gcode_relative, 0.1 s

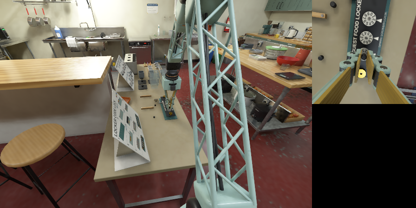R 695 -341 76, 0 0 -100, -38 -92 0, 13. Base. Head -31 36. Camera 55 165 680, 69 -41 -59, -51 -86 0

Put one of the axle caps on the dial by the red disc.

G91 G1 X0.0 Y0.0 Z0.0 A0.0 B0.0 C0.0 S0.0
